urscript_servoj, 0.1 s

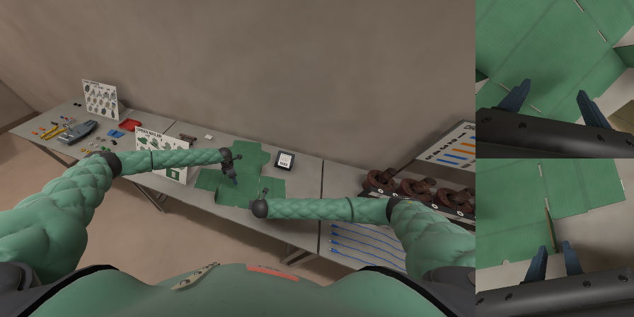R joints 39 42 -94 117 9 -79 99, 517 -118 67, 46 -7 -88, -16 -99 0, 27. L joints 58 32 -95 93 68 -61 -4, 683 30 93, -4 -21 -98, -93 -35 12, 80. Torso joints 943. Base. Head 0 50. Camera 140 -1 937, 64 0 -77, 0 -100 0
servoj([0.6816, 0.7302, -1.6405, 2.0487, 0.1513, -1.3863, 1.7280]) # right
rq_move(192) # right
servoj([1.0153, 0.5538, -1.6496, 1.6302, 1.1846, -1.0655, -0.0771]) # left
rq_move(69) # left
set_torso([0.943])
set_base([0.000, 0.000, 0.0000])
set_head([0.0035, 0.8713])

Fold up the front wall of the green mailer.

servoj([0.6760, 0.7274, -1.6396, 2.0282, 0.1469, -1.3684, 1.7265]) # right
rq_move(199) # right
servoj([1.0300, 0.5019, -1.6884, 1.5698, 1.1851, -1.0396, -0.3626]) # left
set_base([0.000, 0.000, -0.0005])
set_head([0.0051, 0.8706])
